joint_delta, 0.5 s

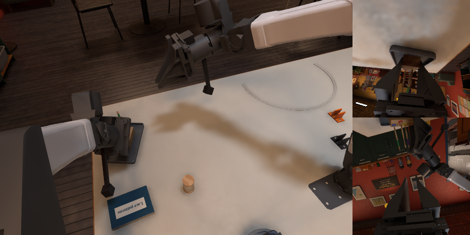R joints 31 17 98 -1 34 -19, 416 66 195, 2 97 -23, -100 3 2, 21. L joints 10 -5 138 11 79 -14, 380 225 22, 54 -28 -79, 46 89 0, 39. Camera -18 169 544, 64 -20 -74, -36 -93 -6

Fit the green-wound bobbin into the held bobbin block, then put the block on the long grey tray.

L500501500500500500517
